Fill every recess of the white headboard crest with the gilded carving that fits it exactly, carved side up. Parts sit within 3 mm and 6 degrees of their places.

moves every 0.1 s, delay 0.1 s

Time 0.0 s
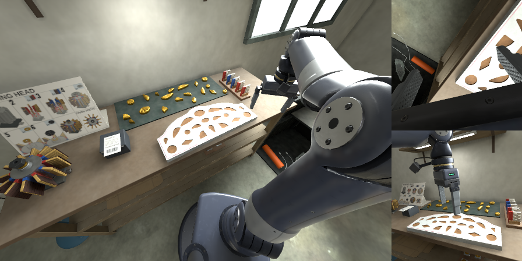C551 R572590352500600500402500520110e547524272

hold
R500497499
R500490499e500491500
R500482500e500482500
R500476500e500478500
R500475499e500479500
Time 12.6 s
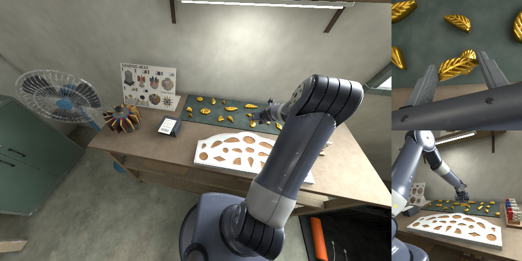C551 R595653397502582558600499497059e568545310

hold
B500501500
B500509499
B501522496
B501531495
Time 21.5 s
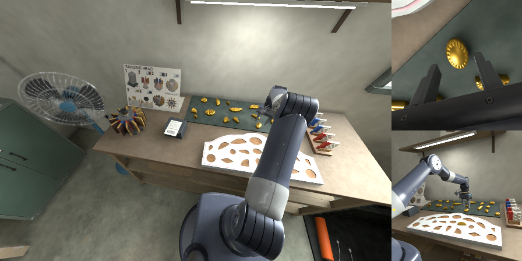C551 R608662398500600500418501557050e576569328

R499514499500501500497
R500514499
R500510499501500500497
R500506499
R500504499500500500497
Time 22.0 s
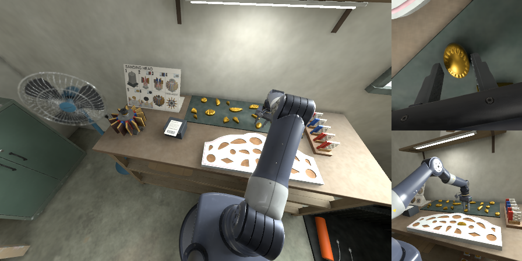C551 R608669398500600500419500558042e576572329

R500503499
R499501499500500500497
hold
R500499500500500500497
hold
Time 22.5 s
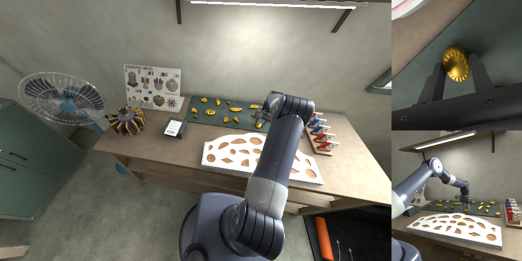C551 R608670398500600500419500558034e576573330

R500499499500500500497
hold
R500494499
R500488499500500500497
R500483499
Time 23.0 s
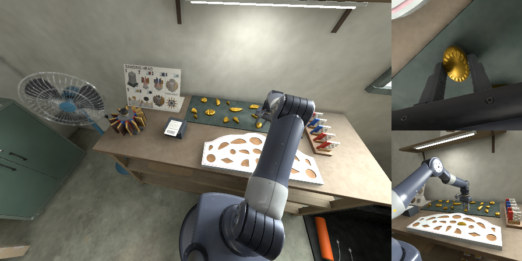C551 R608668398500600500419500558033e576572329

R499481497500501500500
R495476487500509500500
R491475473500518500500
R486481459500525500500
R482488448500531500500
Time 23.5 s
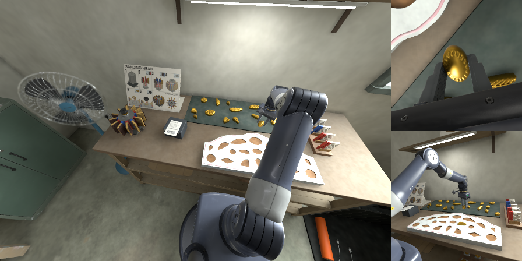C551 R604657387500600500435500576033e572557320

R480493444500535500500
R480495443500537500500
R480497442499536500500
R480499442499535500500
R483508451500530500500
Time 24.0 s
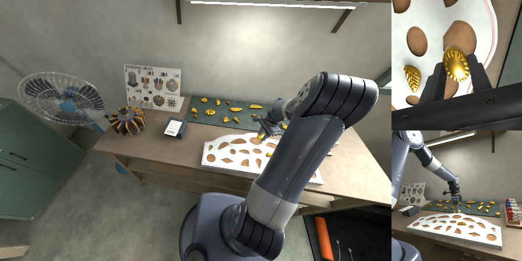C551 R593655357501600500496500600033e565539302

R487518462500524500500
R493520478499514500500
R498516493
R499509499
R500502500500500500500
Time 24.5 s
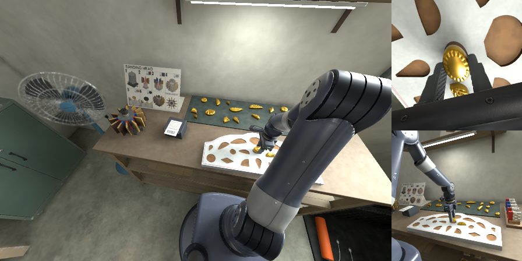C551 R590663346501600499519500598033e565538301

hold
hold
R500502499500500500495
R500505499
R500506500
R500506500
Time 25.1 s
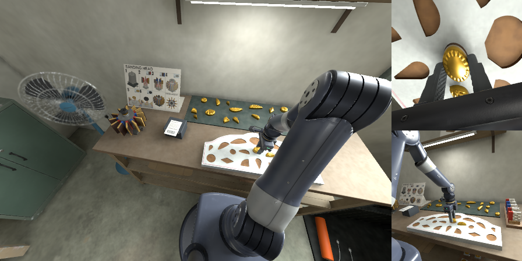C551 R590665346501600499520500598033e566539302

R500506499
R500505499
R500503499
hold
hold
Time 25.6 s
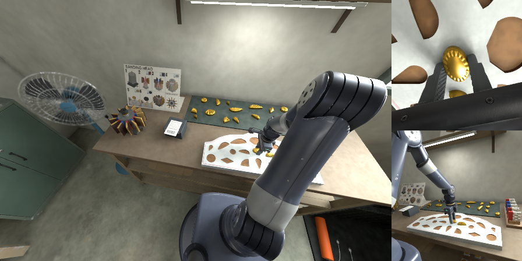C551 R590667347501600500520500598033e567540303

R500501500500500500512
hold
hold
hold
hold
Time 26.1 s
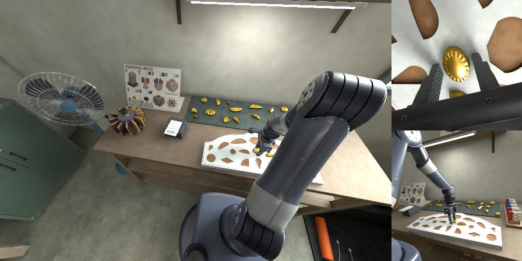C551 R590667347501600500520500598044e567540303

hold
R500495500
R500489500
R500484499
R499481502500499500500
R496478515500496500500
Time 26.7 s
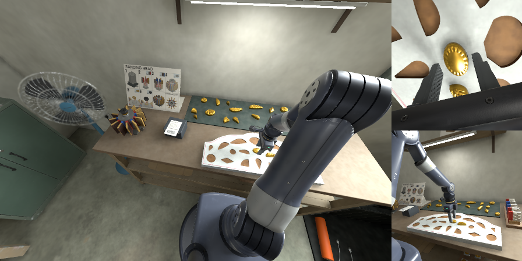C551 R589661347501600500519500598045e565537300

R491477531500491500500
R486485547500487500500
R483495558500484500531
R482500562500482501500
R482501562500481501500
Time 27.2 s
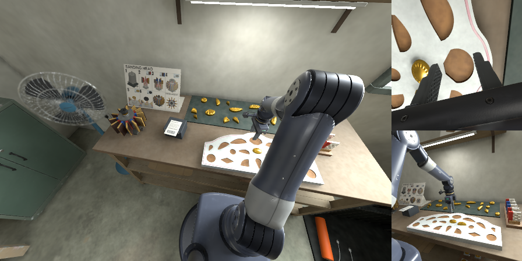C551 R582655373501600499494501600057e561543311

R482502562501481500500
R482503562501482500500
R482505559501484501500
R484508553501486501500
R490513535501490500500
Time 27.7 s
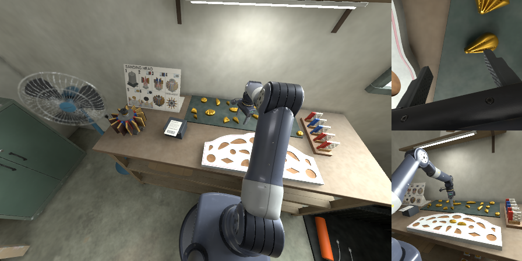C551 R573657403500600499465501594076e558559327

R495516516501494500500
R499510504
hold
R501500499
hold
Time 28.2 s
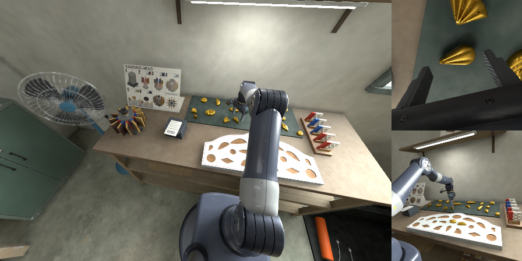C551 R571662410500600500458500591076e557569334

hold
hold
hold
R501499498
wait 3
R501504500500501500497
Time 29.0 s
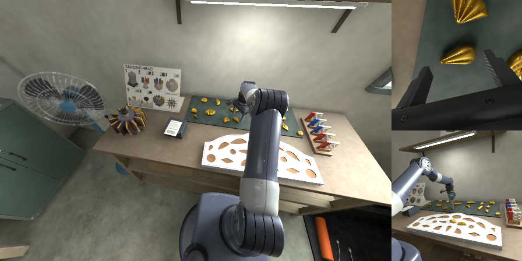C551 R571662410500600500458500591076e557569334

R502509501500503500500
R502513500500502500497
R501513499
R500511499500500500497
R500507499
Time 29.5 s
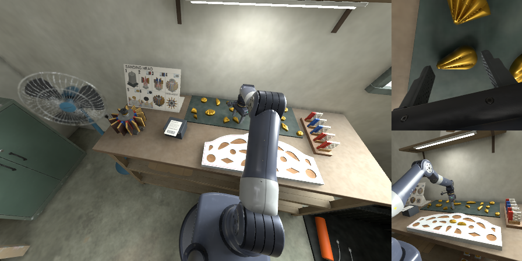C551 R572668410500600500460500592067e557572335

R500504499500500500497
R500502499
R500501499500500500497
hold
R501499499500500500497
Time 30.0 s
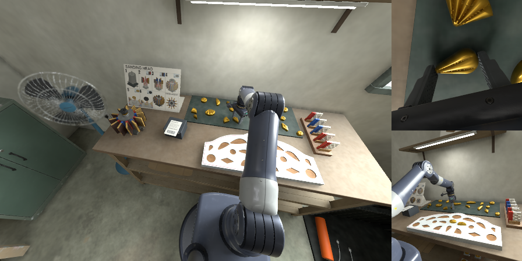C551 R572670410500600500460500592061e558573336

hold
R500498499500500500497
R500494499
R500488499
R500483499
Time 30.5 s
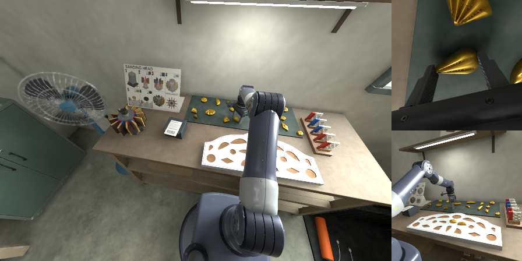C551 R572667410500600500460501592059e557572335

R501481497501501500497
R503478485500503500500
R505476471500505500500
R508482456500508500500
R510490446500510501500
